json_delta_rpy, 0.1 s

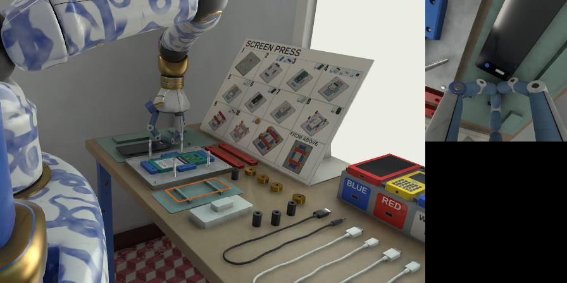R 470 -346 2, -1 1 -100, 98 22 0, 4, tips 0 -8 132, 10 5 134, -10 5 133. Base. Camera -441 -117 359, 88 -33 -35, -33 -94 6

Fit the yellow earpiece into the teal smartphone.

{"arm": {"position": {"x": 2.1, "y": 0.9, "z": 2.8}, "grip": 0.00}}
